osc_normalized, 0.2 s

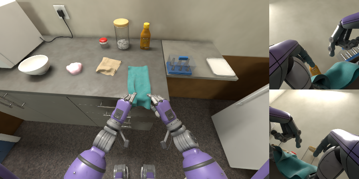R 383 -77 912, 77 45 -45, 39 23 89, 32, tips 15 15 124, 15 79 125, 7 44 74, -10 40 66. L 390 3 913, 79 -41 -45, -40 21 -89, 32, tips 15 -14 124, 15 -79 126, 6 -43 74, -10 -40 66. Base. Head 0 54. Camera 140 0 1349, 58 0 -81, 0 -100 0

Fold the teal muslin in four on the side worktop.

[-0.004, 0.012, -0.007, 0.000, 0.000, 0.000, 0.37, -0.002, 0.015, -0.001, -0.002, -0.012, -0.001, 0.000, 0.000, 0.000, 0.000, 0.000, 0.000, -0.005, -0.005, -0.007, 0.000, 0.000, 0.000, 0.39, -0.001, -0.018, 0.000, 0.000, 0.017, 0.000, 0.000, 0.000, 0.000, 0.000, 0.000, 0.000, 0.000, 0.000, 0.000, 0.000, 0.000]
